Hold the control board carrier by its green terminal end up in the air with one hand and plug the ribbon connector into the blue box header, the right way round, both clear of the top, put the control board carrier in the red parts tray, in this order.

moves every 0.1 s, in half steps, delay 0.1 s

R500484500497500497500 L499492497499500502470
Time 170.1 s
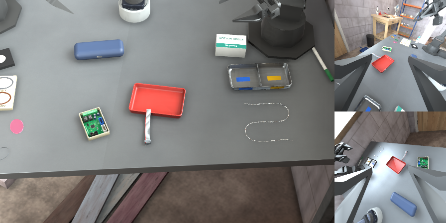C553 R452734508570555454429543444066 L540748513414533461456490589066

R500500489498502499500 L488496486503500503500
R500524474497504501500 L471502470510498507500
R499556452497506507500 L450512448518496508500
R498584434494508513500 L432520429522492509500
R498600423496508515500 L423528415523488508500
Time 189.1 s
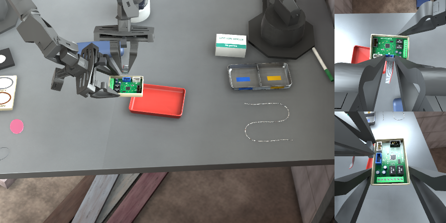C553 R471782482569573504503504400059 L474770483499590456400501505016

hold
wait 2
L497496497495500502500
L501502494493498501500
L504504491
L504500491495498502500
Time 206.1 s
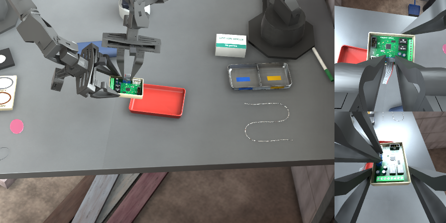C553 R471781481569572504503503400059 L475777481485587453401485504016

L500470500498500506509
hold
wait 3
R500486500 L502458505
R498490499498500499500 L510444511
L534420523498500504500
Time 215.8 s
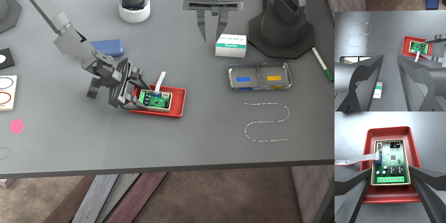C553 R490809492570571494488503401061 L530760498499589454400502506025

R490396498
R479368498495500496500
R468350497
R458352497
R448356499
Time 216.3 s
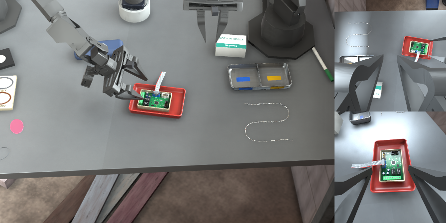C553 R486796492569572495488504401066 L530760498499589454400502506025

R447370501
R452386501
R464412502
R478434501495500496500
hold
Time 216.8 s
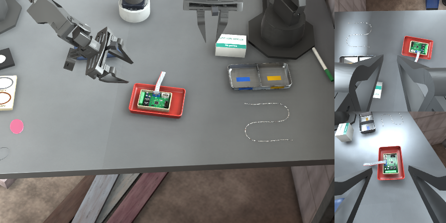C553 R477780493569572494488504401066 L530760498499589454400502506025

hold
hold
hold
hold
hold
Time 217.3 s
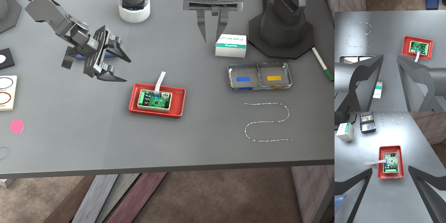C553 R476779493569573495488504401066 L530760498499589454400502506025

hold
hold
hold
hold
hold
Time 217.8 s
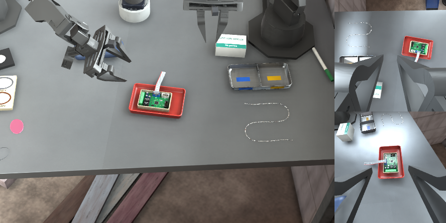C553 R476779493569573495488504401066 L530760498499589454400502506025

done
